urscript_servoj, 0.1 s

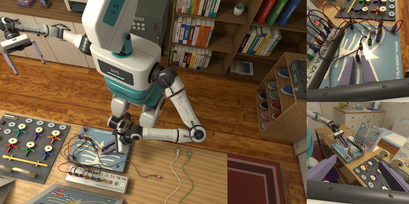R joints 138 115 -100 98 -42 99 -55, 309 -431 353, 42 79 -44, 88 -47 0, 128. L joints 37 54 -62 127 -136 48 17, 434 68 55, 45 -57 -69, -79 -61 0, 20. Torso joints 318. Base. Camera 639 459 1145, -48 -24 -84, -47 88 2
servoj([2.4002, 2.0058, -1.7414, 1.7068, -0.7347, 1.7365, -0.9565]) # right
rq_move(0) # right
servoj([0.6379, 0.9341, -1.0839, 2.2135, -2.3775, 0.8328, 0.2925]) # left
rq_move(216) # left
set_torso([0.318])
set_base([0.000, 0.000, 0.0000])

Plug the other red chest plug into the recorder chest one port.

servoj([0.6376, 0.9550, -1.0762, 2.2355, -2.3677, 0.8347, 0.2956]) # left
rq_move(204) # left
set_base([0.000, 0.000, -0.0003])
